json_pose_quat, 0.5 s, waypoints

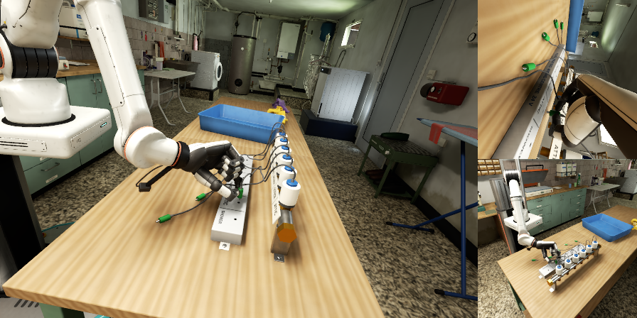R 668 -182 73, 82 -23 -53, 30 95 5, 0, tips 24 50 156, 26 79 157, 9 64 89, -14 61 80, -31 59 72. Base. Camera 577 -721 421, 12 90 -42, 99 -7 12
{"arm": {"position": [0.668, -0.182, 0.073], "rotation": [0.482, 0.145, 0.863, -0.053], "gripper": 0.000, "thumb": [0.024, 0.050, 0.156], "index": [0.026, 0.079, 0.157], "middle": [0.009, 0.064, 0.089], "ring": [-0.014, 0.061, 0.080], "little": [-0.031, 0.059, 0.072]}, "base": [0.000, 0.000, 0.000]}

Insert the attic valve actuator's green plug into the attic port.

{"arm": {"position": [0.668, -0.181, 0.056], "rotation": [0.483, 0.142, 0.862, -0.058], "thumb": [0.026, 0.070, 0.145], "index": [0.030, 0.061, 0.146], "middle": [0.009, 0.063, 0.089], "ring": [-0.014, 0.061, 0.079], "little": [-0.030, 0.059, 0.072]}, "base": [0.000, -0.001, 0.000]}
